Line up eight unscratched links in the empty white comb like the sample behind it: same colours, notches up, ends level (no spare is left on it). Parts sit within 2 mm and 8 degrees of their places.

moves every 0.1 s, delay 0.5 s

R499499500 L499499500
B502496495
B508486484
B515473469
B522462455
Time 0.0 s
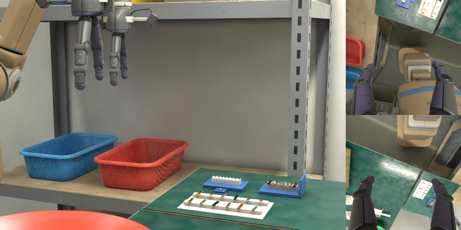C510 R470521469500600499506501600126t500426646i500574647e416466455 L474528548500600500494500400126t500575646i500426647e426466580

B526453444
R498500498 B527450440
B527449440
B525454445
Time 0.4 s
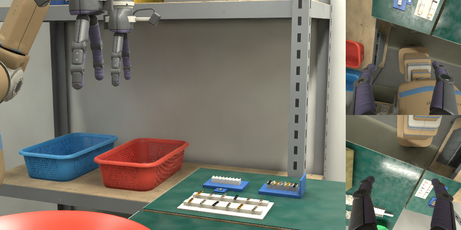C510 R470521464500600499509501600126t500426646i500574647e416466452 L476528542500600499491499400126t500575646i500426647e429466576

B520464457
B514475470
B507489487
hold
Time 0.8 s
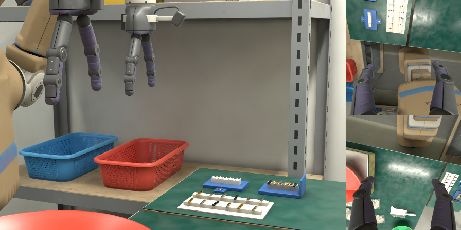C510 R470521422500600500527500596126t500426646i500574647e413466420 L490528498500600500473500404126t500575646i500426647e451466539

hold
hold
hold
hold
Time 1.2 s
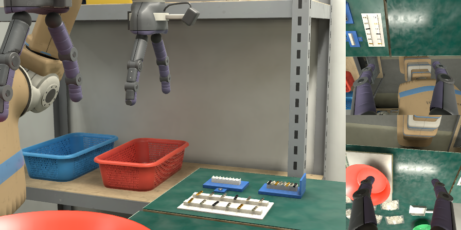C510 R466521402500600500536500593126t500426646i500574647e410466407 L494528476500600501464501407126t500575646i500426647e458466522

hold
hold
L503500505t500489500i500511500
L509502509t500488500i500512500
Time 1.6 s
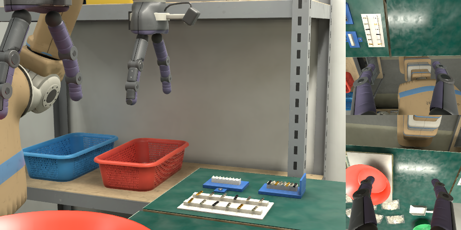C510 R466521403500600499536501593126t500426646i500574647e410466406 L494528477500600500464500407126t500575646i500426647e458466521

L516504516t500489500i500511500e503500506
L523505522t500492499i500509499
L528506527t500494500i500504500
L532507529t500496500i500504500
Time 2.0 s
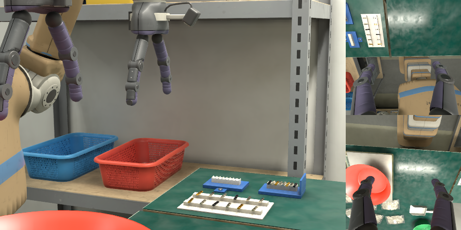C510 R466521403500600500536501593126t500426646i500574647e410466406 L495528478500600500464500407126t500572646i500428647e459466521

L532509530t500499501i500510501
L532510531t500501500i500502500
L530510528t500497500i500507500
L525510523t500499499i500497499
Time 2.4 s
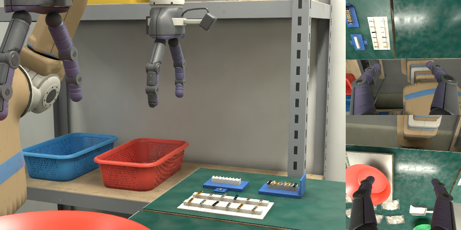C510 R466521403500600500536501593126t500426646i500574647e410466406 L504531486499600500464500407099t500558646i500442647e461467525

L516509516
L508508509
L502504504
hold
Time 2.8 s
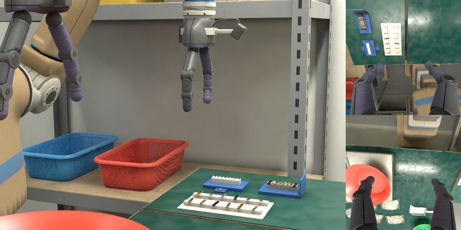C510 R466521403500600500536501593126t500426646i500574647e410466406 L517535498499600500464499407094t500558647i500447647e466469528

hold
hold
hold
hold
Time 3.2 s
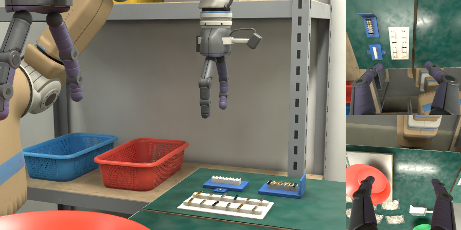C510 R466521403500600499536501593126t500426646i500574647e410466406 L524539504499600500464500407095t500556646i500445646e473474530

hold
L497497499
hold
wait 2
L499502499t500488500i500512500
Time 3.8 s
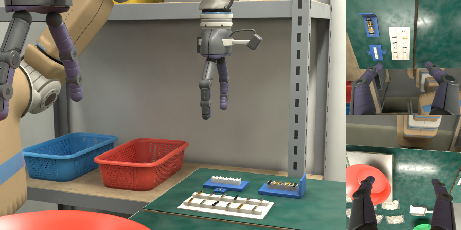C510 R466521403500600499536501593126t500426646i500574647e410466406 L523539504500600500464500407095t500556646i500445646e473474530

L499505499500501499500t500487500i500513500
L498510499i500513500
L498514498500501500500t500495500i500512500
L499519497t500497500i500512500
L499523497500502500500t500496500i500512500
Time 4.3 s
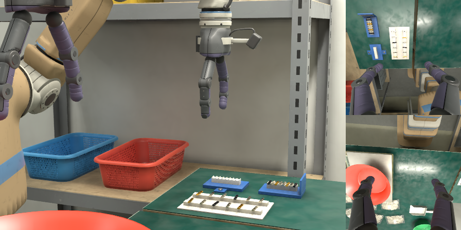C510 R466521403500600499536501593126t500426646i500574647e410466406 L523539504500600500464500407094t500556646i500445646e473474530

L499526497t500493500i500512500
L498527497499502500500t500488500i500505500
L498528498499502499500t500488500i500505500
L499530498500502499500t500489500i500503500
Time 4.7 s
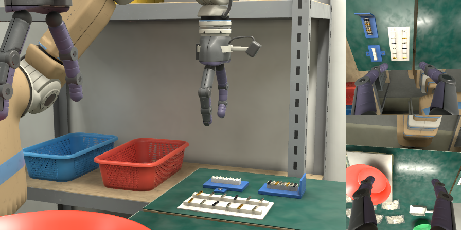C510 R466521403500600499536501593126t500426646i500574647e410466406 L523544503500600500463500407066t500543646i500461646e476476534

L499529498500502500500t500496499i500512498
L499528498500502500500t500497500i500502500
L499526498500502500500t500492498i500511497
L499524499499502500500t500498501i500496501
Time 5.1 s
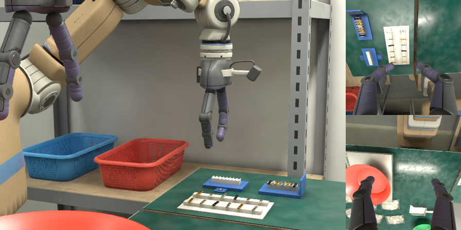C510 R466521403500600500536501593126t500426646i500574647e410466406 L523556502500600500460500408045t500534646i500472646e481482539

L499521500499502499500
L498516500t500503501
L498511499
L499507499500501500500
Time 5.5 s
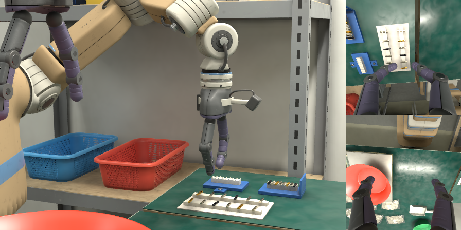C510 R466521403500600499536501593126t500426646i500574647e410466406 L523570501500600500457500410031t500526645i500479646e486488541

L499502500
hold
hold
hold
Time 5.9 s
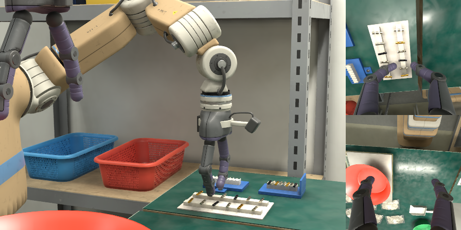C510 R466521403500600499536501593126t500426646i500574647e410466406 L523578501500600500455500410031t500524646i500477646e488491542

hold
hold
hold
L499504500e505508499
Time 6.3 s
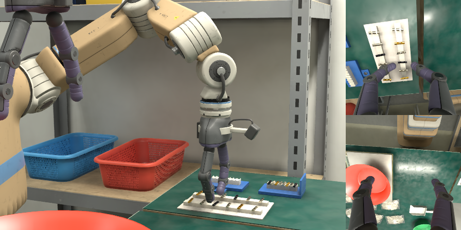C510 R466521403500600499536501593126t500426646i500574647e410466406 L523580501500600500455500411033t500525646i500476647e489492542

L500510501e508513500
L500511501e508513500
L499507500t500495500i500505500e506510499
L498504500
L498502500t500495500i500505500
Lt500495500i500505500
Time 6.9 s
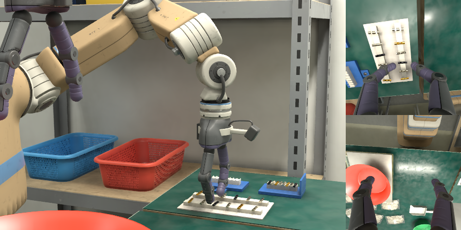C510 R466521403500600499536501593126t500426646i500574647e410466406 L524582502500600500455500411033t500525646i500476647e491495543

Lt500498499i500503499
Lt500496499i500507498
hold
Lt500496499
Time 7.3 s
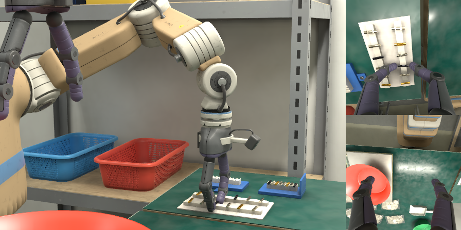C510 R466521403500600500536501593126t500426646i500574647e410466406 L524585502500600500455500411025t500521646i500479647e492497544

hold
L499498500
L499494500
L499488501
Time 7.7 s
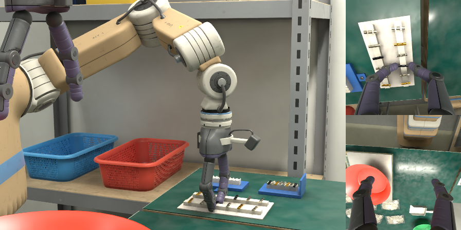C510 R466521403500600499536501593126t500426646i500574647e410466406 L524585502500600500455500411020t500519646i500482646e492497544

L499484508500499500500
L499483518
L501486530501498500500
L502490539501498500500
L502494543500498500500
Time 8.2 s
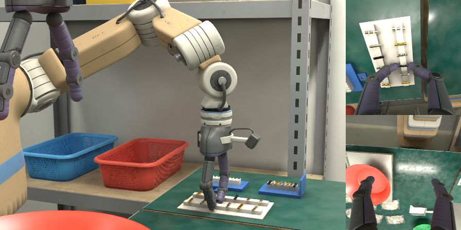C510 R466521403500600499536501593126t500426646i500574647e410466406 L524583502500600499455500411020t500518646i500482646e491496544

L502497544500498500500
L502498543501498500500
L501499541501497500500
L501501537
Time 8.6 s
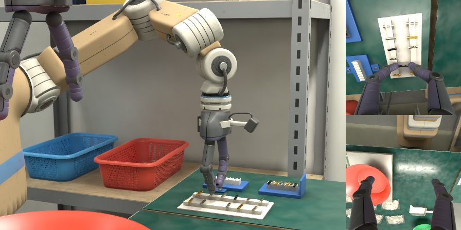C510 R466521403500600500536501593126t500426646i500574647e410466406 L524578514500600500457500410020t500518646i500482646e488494553

L501503530501499500500
L501504522501499500500
L500503513
L499501505
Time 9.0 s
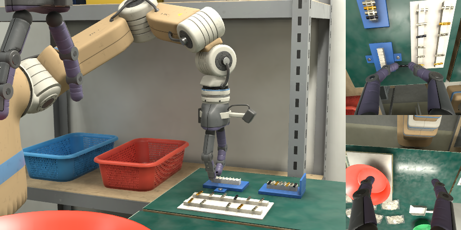C510 R466521403500600500536501593126t500426646i500574647e410466406 L525577532500600499460499408020t500518646i500482646e484496566

hold
hold
hold
hold
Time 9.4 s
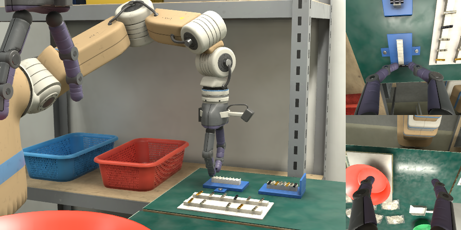C510 R466521403500600499536501593126t500426646i500574647e410466406 L526580543500600500461500408020t500518646i500482646e482499571

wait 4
L499498500
hold
hold
hold
L499502499
L499506500
L498506500e501501499
L498504500
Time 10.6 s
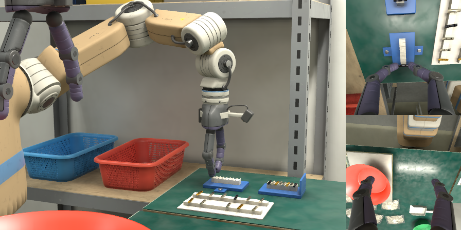C510 R466521403500600499536501593126t500426646i500574647e410466406 L526580543500600500461500408020t500518646i500482646e482499571

L499501499
Lt500497499i500504499
L499499500t500499500i500501500
Lt500501500i500499500
Lt500503500i500497500
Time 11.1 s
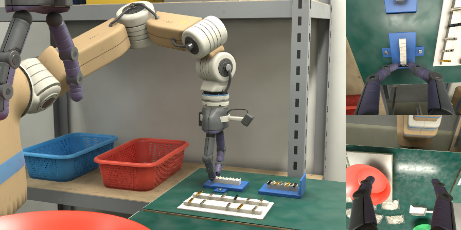C510 R466521403500600499536501593126t500426646i500574647e410466406 L526582543500600500461500408020t500518646i500482646e482499571

Lt500503500
hold
Lt500502500
Li500499500
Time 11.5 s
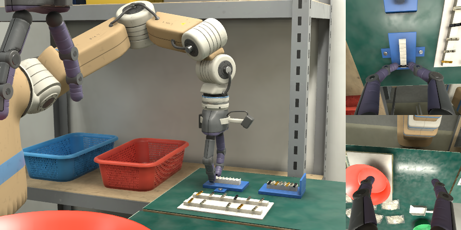C510 R466521403500600499536501593126t500426646i500574647e410466406 L526583543500600500461500408022t500519646i500481647e482500571

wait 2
L498493499t500502500i500497500
L498489498
L497486490i500498500
L494486481
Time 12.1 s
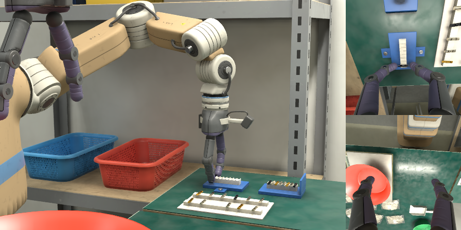C510 R466521403500600499536501593126t500426646i500574647e410466406 L526583543500600500461500408028t500523646i500478646e482500571

L492489470
L490494464
L489497459
L489498457
L489500459
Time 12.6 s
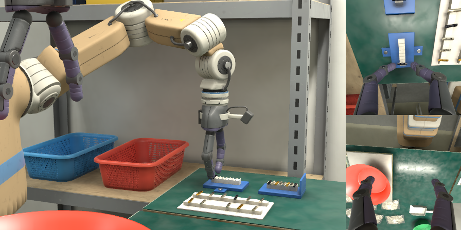C510 R466521403500600499536501593126t500426646i500574647e410466406 L526579540500600500461500408032t500525646i500476647e482497569

L490502461
L491503466
L492503471e505498479
L494504480
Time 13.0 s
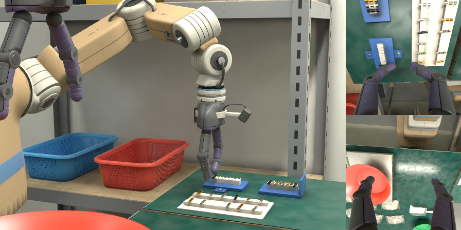C510 R466521403500600499536501593126t500426646i500574647e410466406 L523577527500600500461500408033t500525646i500476647e484495563

L496504488
hold
L498499498
hold
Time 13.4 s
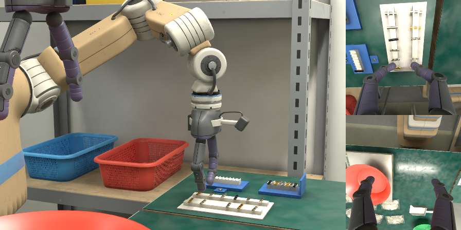C510 R466521403500600499536501593126t500426646i500574647e410466406 L519579509500600501461501408033t500525646i500476647e489494550

hold
hold
L499504500
L499509501
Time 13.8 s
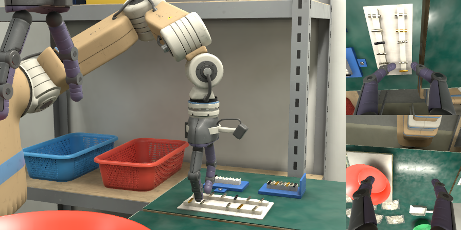C510 R466521403500600499536501593126t500426646i500574647e410466406 L518580504500600500461500408033t500525646i500476647e489494548

L499509500
L499506500t500495500i500505500
L499504500
L499501500t500495500i500505500
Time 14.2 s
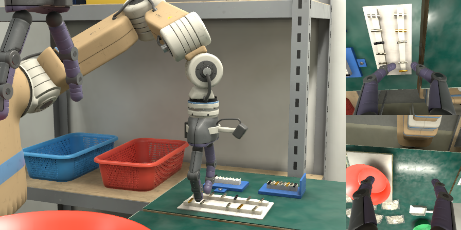C510 R466521403500600499536501593126t500426646i500574647e410466406 L518581504500600500461500408033t500525646i500476647e489494548

Lt500495500i500505500
Lt500498499i500503499
Lt500496499i500507498
hold
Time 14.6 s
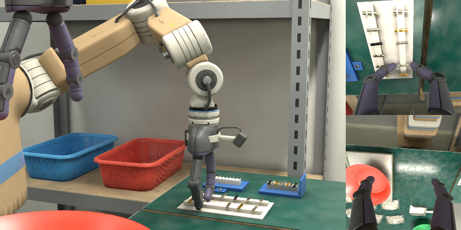C510 R466521403500600499536501593126t500426646i500574647e410466406 L518585504500600500461500408028t500522646i500477647e491496548

Lt500496499
hold
Lt500495498
L499494500
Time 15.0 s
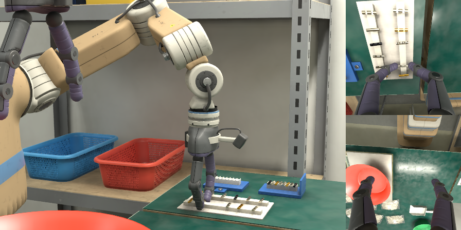C510 R466521403500600499536501593126t500426646i500574647e410466406 L518585504500600500461500408021t500519646i500481647e491497548

L499489501
L501485507
L503483516
L506485527
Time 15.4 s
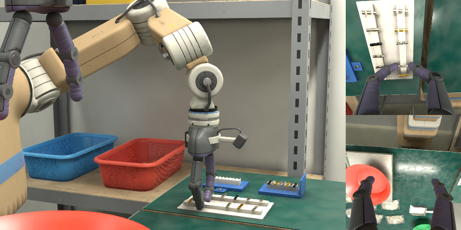C510 R466521403500600499536501593126t500426646i500574647e410466406 L518585504500600500461500408020t500518646i500482646e491497548

L508490535
L510494539
L511496540
L511498541
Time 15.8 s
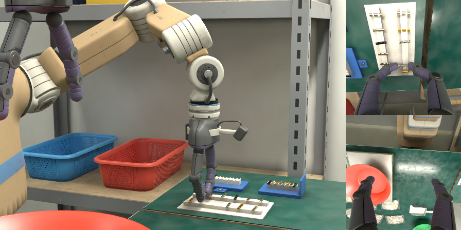C510 R466521403500600499536501593126t500426646i500574647e410466406 L519580508500600500461500408020t500518646i500481646e489494551

L509499538
L508501534
L507502528e497502508
L504503519
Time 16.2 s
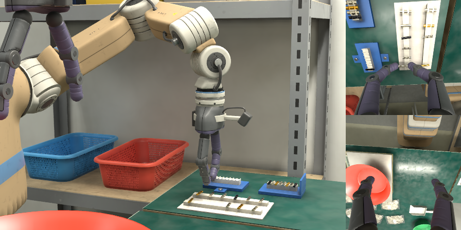C510 R466521403500600499536501593126t500426646i500574647e410466406 L522577522500600499461499408020t500518645i500481646e486495559

L502503511
L500502505
hold
hold
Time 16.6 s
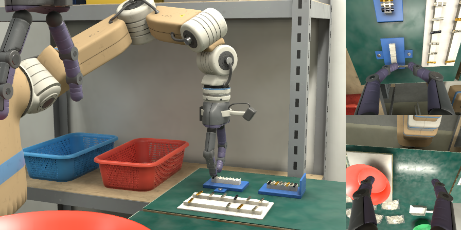C510 R466521403500600500536501593126t500426646i500574647e410466406 L527578539500600499461499408020t500518645i500481646e483497568

hold
hold
L499502499
L500506499500499499500
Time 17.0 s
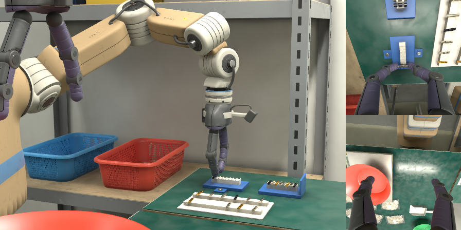C510 R466521403500600500536501593126t500426646i500574647e410466405 L528580542500600500461500408020t500518645i500481646e482498569

L499506499
L499504499
L499502499
Lt500497499i500505498
Lt500499500i500502500
Lt500501500i500499500
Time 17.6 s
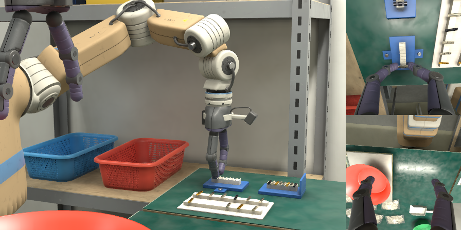C510 R466521403500600499536501593126t500426646i500574647e410466405 L528581542500600500462500408020t500518645i500481646e483498570

Lt500503500i500497500
hold
Li500498500
Lt500502500
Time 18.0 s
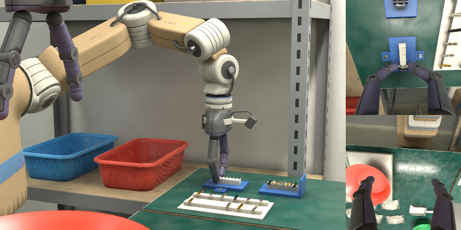C510 R466521403500600499536501593126t500426646i500574647e410466405 L528583542501600500462500407020t500518646i500481646e483499570

hold
Li500499500
hold
hold
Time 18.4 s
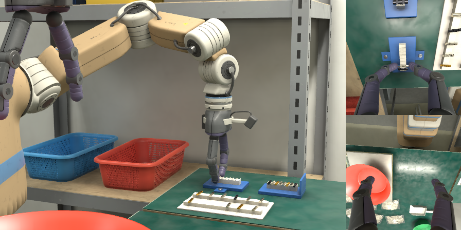C510 R466521403500600499536501593126t500426646i500574647e410466405 L528583542501600500462500407025t500521646i500479646e483499570

L498492500t500503500i500498500
L497486498i500498500
L493484488500502500500
L487486477500503501500
L483492468500503500500
L481497464500504500500
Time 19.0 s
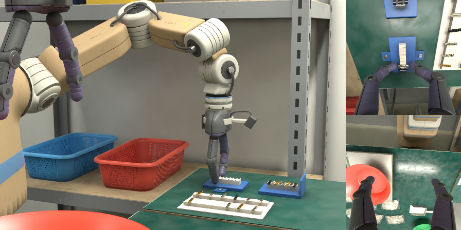C510 R466521403500600499536501593126t500426646i500574647e410466405 L528583542501600500462500407028t500523646i500478647e483499570

L481501465500504500500
L482504468500503500500
L487506477499502501500
L492506485499502501500
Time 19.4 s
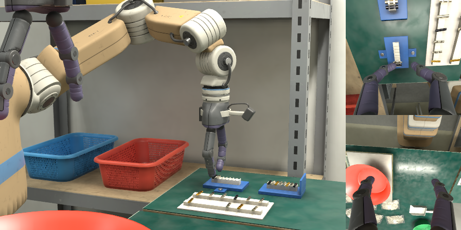C510 R466521403500600499536501593126t500426646i500574647e410466405 L525577535500600500460500409033t500525646i500476647e483496567

L496503493
hold
hold
hold
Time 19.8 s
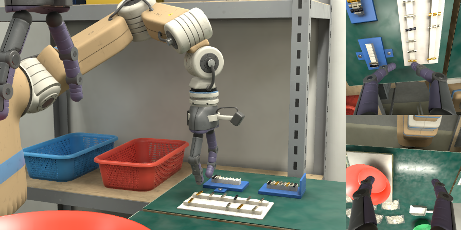C510 R466521403500600499536501593126t500426646i500574647e410466406 L518579521501600501455501411033t500525646i500476647e485495562

hold
L499504500
L498509500e502502497
L498509500e502502497
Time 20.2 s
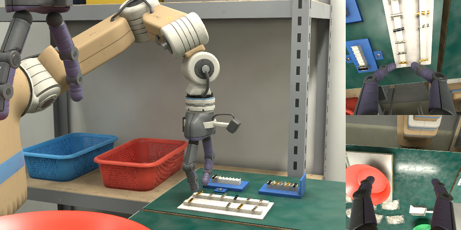C510 R466521403500600499536501593126t500426646i500574647e410466406 L517580519500600500454500411033t500525646i500476647e486496561

L499506500t500496500i500505500
L499504500
Lt500496500i500505500
L499499499t500496500i500505500
Lt500496500
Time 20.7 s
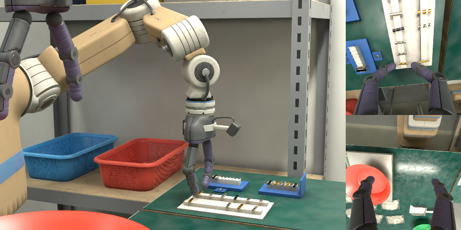C510 R466521403500600499536501593126t500426646i500574647e410466406 L517583519500600500454500411033t500525646i500476647e486496561

Lt500498500i500501500
Lt500498499i500505498
Lt500497499i500507498
Lt500496499i500508498
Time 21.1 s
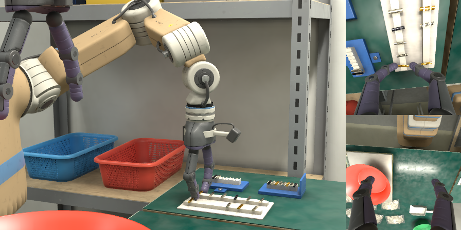C510 R466521403500600499536501593126t500426646i500574647e410466406 L517585519500600500454500411024t500521646i500480647e487497561

L498497500i500507498
L498492500i500506498
L500486501
L505482510500499500500
L511482521500497500500
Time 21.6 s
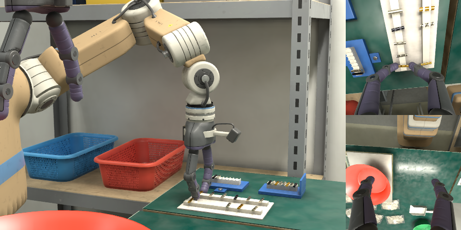C510 R466521403500600499536501593126t500426646i500574647e410466406 L517585519500600500454500411021t500520646i500482646e487497561

L516487530500496500500
L519493534501497500500
L519497534501497500500
L517500531501497499500
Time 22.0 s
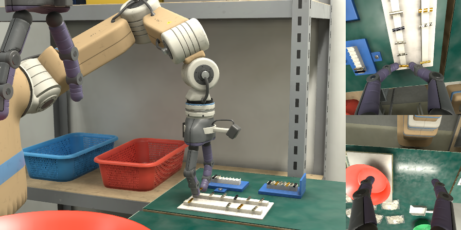C510 R466521403500600499536501593126t500426646i500574647e410466406 L517582519500600500454500411020t500520646i500483646e485495562

L512504522501498499500
L507505514501498499500
L503503506
hold
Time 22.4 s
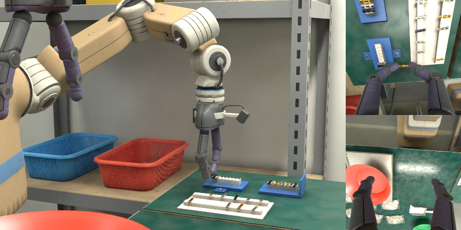C510 R466521403500600499536501593126t500426646i500574647e410466406 L525577533500600499458499409020t500520646i500483646e483496566

hold
hold
hold
L499502500
